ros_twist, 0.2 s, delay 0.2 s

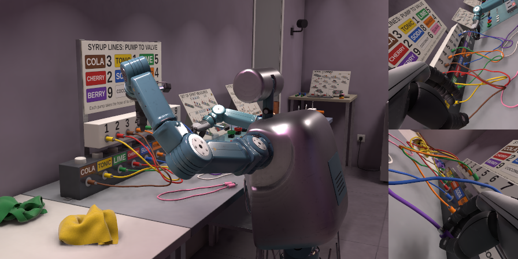R 599 -304 73, 27 37 -89, 23 87 43, 9, tips 16 34 124, 24 58 126, 6 58 125. L 423 369 288, 9 -17 -98, -58 79 -19, 25, tips 15 -27 124, 24 -67 126, 6 -67 125. Base. Camera -332 1512 520, 44 -88 -18, -89 -45 0

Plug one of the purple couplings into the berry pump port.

right_twist: {linear: {x: 0.048, y: 0.125, z: 0.007}, angular: {x: 0.17, y: -0.03, z: 0.41}}
right_gripper: {position: 0.000}
right_thumb: {thumb_x: 0.000, thumb_y: 0.000, thumb_z: 0.000}
right_index: {index_x: 0.000, index_y: 0.000, index_z: 0.000}
right_middle: {middle_x: 0.000, middle_y: 0.000, middle_z: 0.000}
left_twist: {linear: {x: 0.000, y: 0.000, z: 0.000}, angular: {x: 0.00, y: 0.00, z: 0.00}}
left_gripper: {position: 0.025}
left_thumb: {thumb_x: 0.000, thumb_y: 0.000, thumb_z: 0.000}
left_index: {index_x: 0.000, index_y: 0.000, index_z: 0.000}
left_middle: {middle_x: 0.000, middle_y: 0.000, middle_z: 0.000}
cmd_vel: {linear: {x: 0.000, y: 0.000}, angular: {z: 0.00}}
